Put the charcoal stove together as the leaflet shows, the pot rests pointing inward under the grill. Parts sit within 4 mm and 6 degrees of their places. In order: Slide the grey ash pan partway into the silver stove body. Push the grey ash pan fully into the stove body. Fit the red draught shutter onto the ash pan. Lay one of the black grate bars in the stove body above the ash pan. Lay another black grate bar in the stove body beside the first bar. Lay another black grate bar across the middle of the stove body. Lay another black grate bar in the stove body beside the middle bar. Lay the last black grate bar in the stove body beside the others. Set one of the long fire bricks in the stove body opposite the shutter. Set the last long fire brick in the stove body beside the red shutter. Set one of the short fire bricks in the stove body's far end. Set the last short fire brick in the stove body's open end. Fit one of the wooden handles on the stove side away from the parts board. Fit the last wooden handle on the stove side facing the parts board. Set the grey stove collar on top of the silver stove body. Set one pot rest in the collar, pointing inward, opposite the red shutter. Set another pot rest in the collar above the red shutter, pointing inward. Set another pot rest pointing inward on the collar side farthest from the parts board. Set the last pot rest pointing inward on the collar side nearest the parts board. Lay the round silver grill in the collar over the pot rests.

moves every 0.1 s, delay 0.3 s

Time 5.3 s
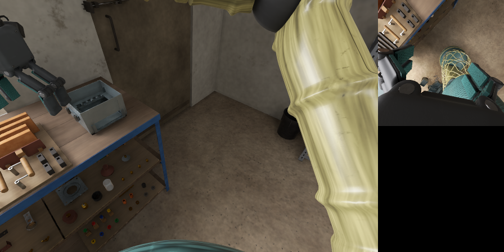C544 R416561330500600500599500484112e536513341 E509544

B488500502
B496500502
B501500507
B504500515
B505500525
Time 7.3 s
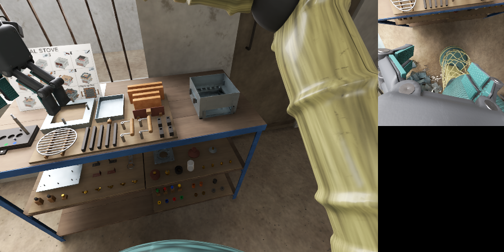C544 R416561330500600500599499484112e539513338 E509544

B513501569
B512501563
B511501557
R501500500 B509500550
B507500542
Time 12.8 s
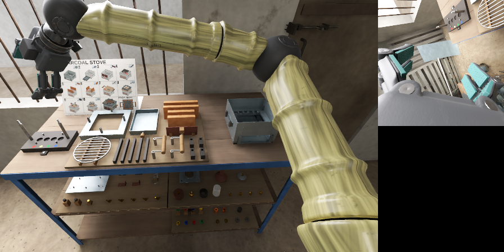C540 R393557376421560515538567436112e556547372 E491539

R534501547495510520500e545528498
R537501545495509521500e544530496
R540501544497507521500e545528493
R538498539500505521500e540526492
R530494530504502520500e532518492
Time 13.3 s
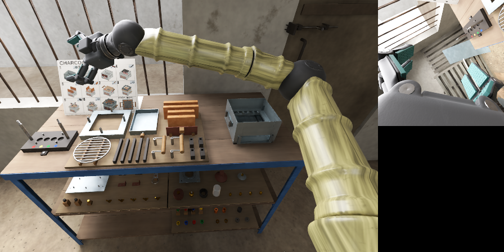C540 R410557402409531527500566425112e580563372 E491539

R517491518508498517500e518511495
R503489507512494513500e506501498
R492488498514491509500
R485490491515489505500
R482494486516487502500e486486503
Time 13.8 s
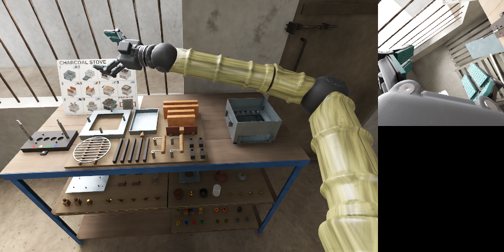C540 R423553415404497528478569431112e594569368 E491539

R481499482517486499500e484483503
R482506478516485496500e482482503
R484513478515484493500e484482502
R487520479514484491500e484480501
R490526481514485488500e483481501
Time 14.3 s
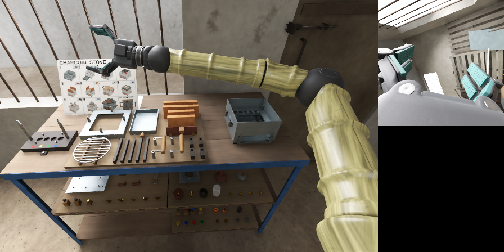C540 R414552407400491502491586449112e586562370 E491539

R494530484513485486500e484481500
R498534488512486484500e484482500
R502537491512487482500e485481499
R506539496511489480500e484481499
R511538501511491479500e485480498
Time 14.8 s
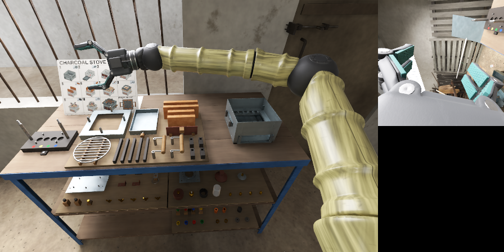C540 R410566398405515474522594474112e578554370 E491539

R515539504510492478500e485482498
R518537509510493477500e485484498
R521535512510495477500e485484498
R523531515509497477500e486483497
R526527518509498477500e487484497
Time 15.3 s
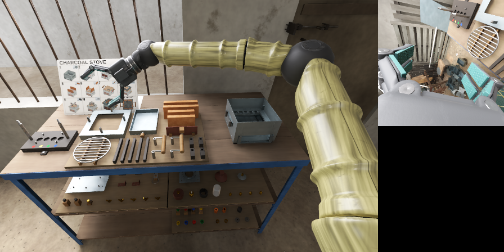C540 R417587399424555466559581498112e571545370 E491539

R526523520509499478500e487486497
R527519521509501479500e488486497
R527515521508502481500e490486496
R527511521508502482500e490487496
R526508521508502483500e490489497
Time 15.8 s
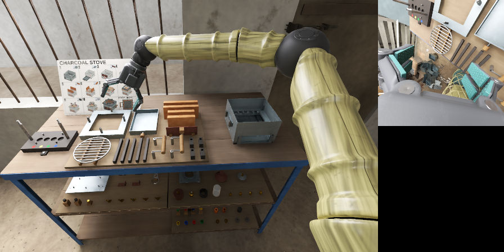C540 R431601409453585475586550511112e565538368 E491539

R525506520507503484500e491490497
R523503518507503485500e491490497
R521501516507503487500e492492498
R518500514506503489500e493493498
R515499513505503490500e494495498
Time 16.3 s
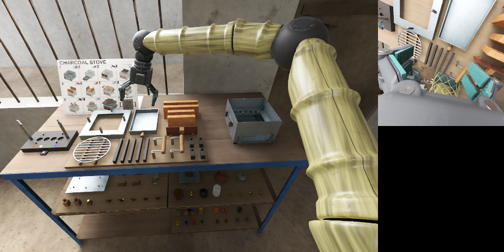C540 R445605420478597487597524511112e561534367 E491539

R513498511504502492500e495495498
R511498509503502494500e496495498
R509498506503502495500e497496499
R505499504502501496500e498498499
R502499502
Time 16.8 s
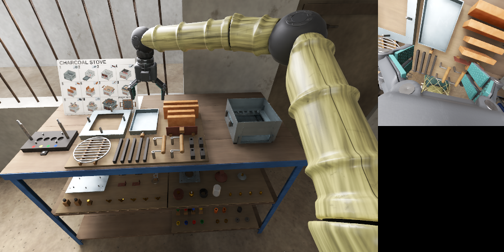C540 R454605427496600498600504507112e558530366 E491539

R500500500
hold
hold
hold
hold
hold
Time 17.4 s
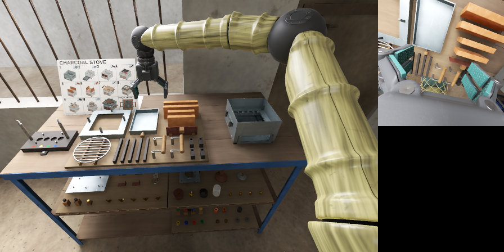C540 R456605429500600499600500506112e557530366 E491539

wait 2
R499506499501500500460
R499513499501500500460
R500526500500500500460e500512505
R500537501500500500460e500518507
R500544501500501500460e499521508
R500544499500501500460e498519507
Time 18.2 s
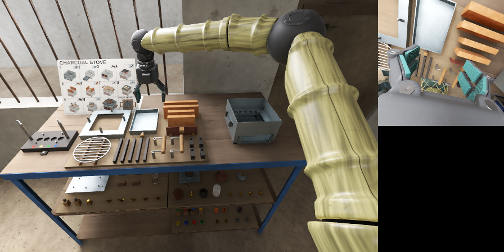C540 R456610429500600500600500507073e557532367 E491539

R499537499500500500472e498517506
R500530499e498514505
R500520500e499509503
R500512500e499506502
R499504500
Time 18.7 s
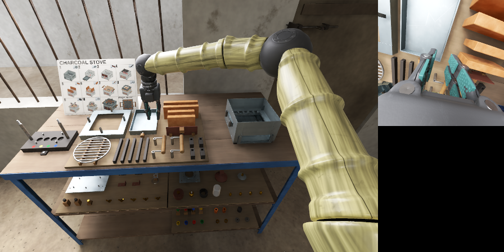C540 R456632428500600500600500506030e556542370 E491539

hold
hold
hold
R501504500
R502509501
R503517502
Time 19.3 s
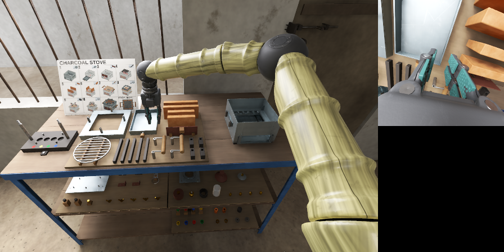C540 R456635428500600500600500506030e556543370 E491539

R503522502500499499500
R501523500e498513503
R500520500e499513503
R500515500
R500509500
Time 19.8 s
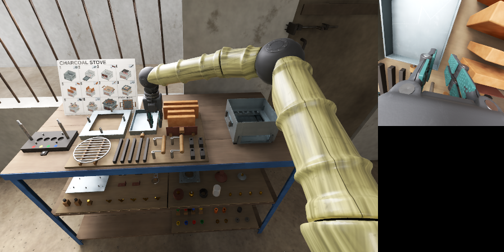C540 R457643429501600500600499507030e555546371 E491539

R500504500
R500501500
hold
hold
R499499500500500500470
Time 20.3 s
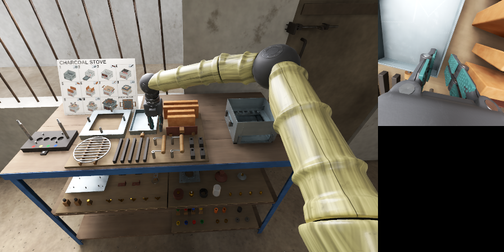C540 R457648429501600500600499507030e554550372 E491539

hold
hold
hold
hold
hold
hold
